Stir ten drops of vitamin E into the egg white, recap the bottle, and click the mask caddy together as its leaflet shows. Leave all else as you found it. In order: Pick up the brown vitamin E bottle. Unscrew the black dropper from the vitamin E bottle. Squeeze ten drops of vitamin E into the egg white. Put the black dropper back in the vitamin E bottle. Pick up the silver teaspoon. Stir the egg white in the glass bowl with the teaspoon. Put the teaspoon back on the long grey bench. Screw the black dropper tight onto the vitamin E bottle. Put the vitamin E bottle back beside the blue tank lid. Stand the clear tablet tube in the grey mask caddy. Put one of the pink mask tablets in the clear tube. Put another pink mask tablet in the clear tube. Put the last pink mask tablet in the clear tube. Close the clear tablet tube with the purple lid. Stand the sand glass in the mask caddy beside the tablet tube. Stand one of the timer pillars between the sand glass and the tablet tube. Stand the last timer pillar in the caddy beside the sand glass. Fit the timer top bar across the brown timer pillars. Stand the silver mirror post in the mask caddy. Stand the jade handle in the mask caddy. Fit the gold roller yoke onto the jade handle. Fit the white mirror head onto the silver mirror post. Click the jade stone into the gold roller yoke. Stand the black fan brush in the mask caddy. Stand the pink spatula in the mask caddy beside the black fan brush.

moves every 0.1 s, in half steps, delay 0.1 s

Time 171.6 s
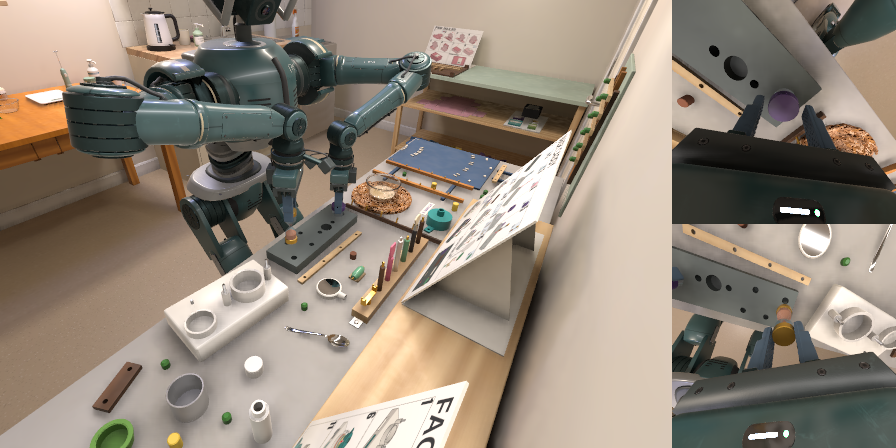C535 R479612414499600500495500400028e429540361 L506637465500600499507501600054e557552512

R513502523 L536444498
R525504543 L560450497e501464552
R536506563 L581462494e502472559
R541508574500502500500 L589466495
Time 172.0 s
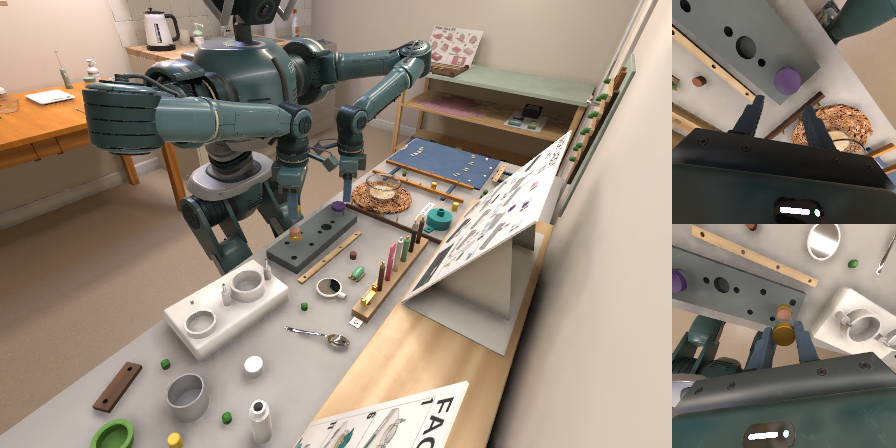C535 R482612419499600500495500400028e437539362 L514626464500600499507501600054e557545521

R545510579 L590466497
R545508579e593498553 L590466497
R542510576e582498556 L589468495
R534516562e565504549 L585468496
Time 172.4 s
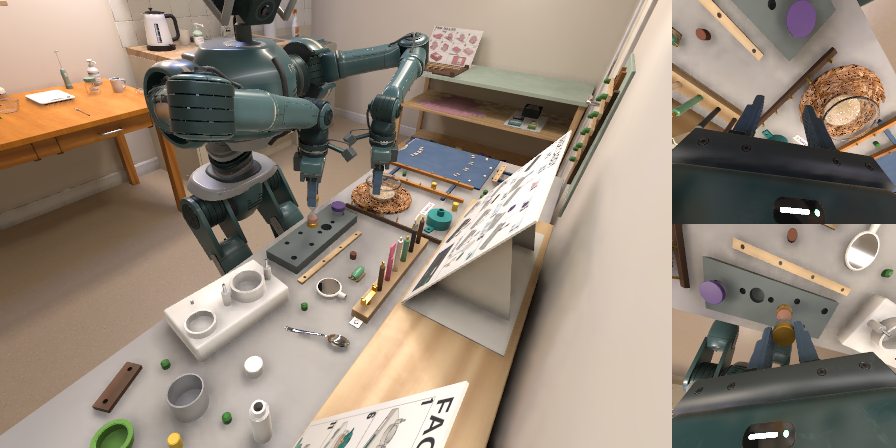C535 R492614436499600500494500400028e459538373 L534619462499600499507501600054e557543532

R524524545502502499500 L578470496
R513526523 L558478496
R503524508 L536488498
R500516500 L518494497
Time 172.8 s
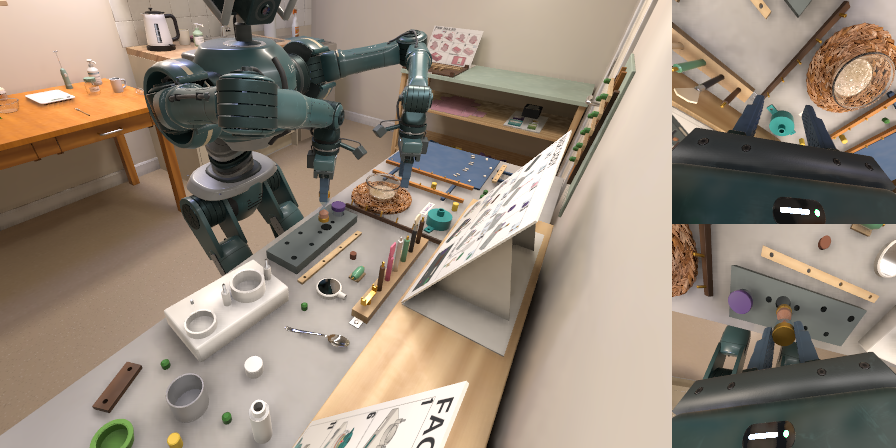C535 R498619446499600500493500400028e470540381 L550613461499600499507501600054e557542536

L504498499
hold
hold
hold
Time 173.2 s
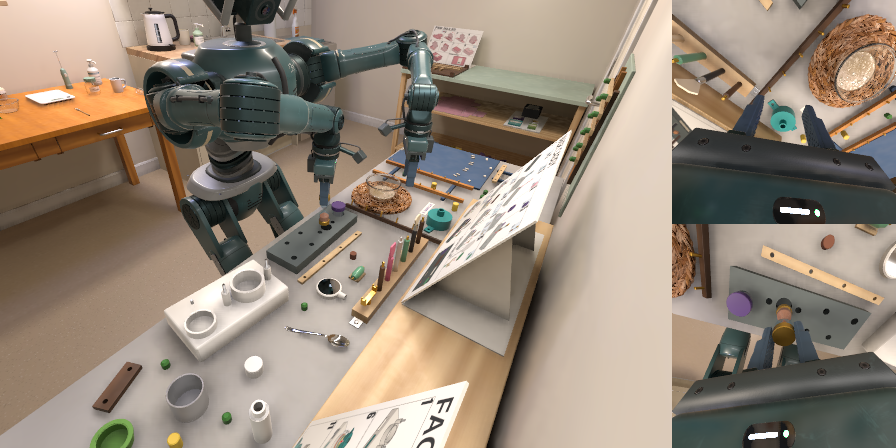C535 R498621447500600501493501400028e470541381 L552612461500600499507501600054e557542536

R502502499
R504506499
R504508499
R506508498
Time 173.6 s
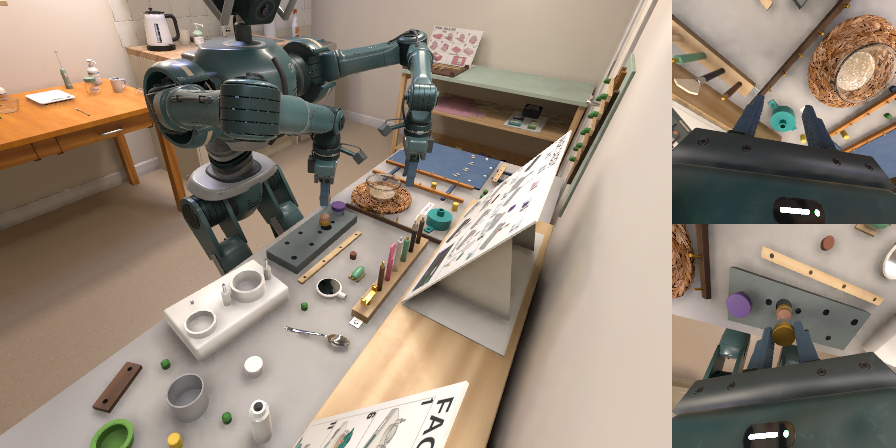C535 R498622446500600500493500400028e470541381 L552612461500600499507501600054e557542536

R506510498
R504510499
R503510500
R501510502
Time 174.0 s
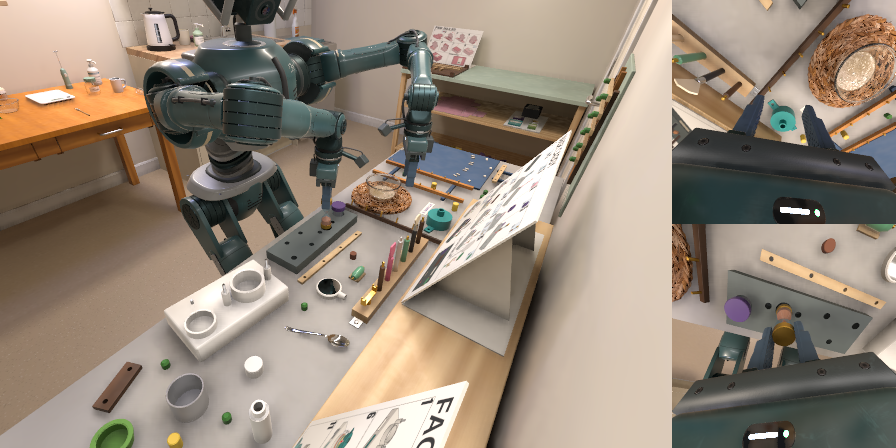C535 R499624446500600500493500400028e471543381 L552612461500600499507501600054e557542536

R498510501
R500510500
R500512500
R500512500
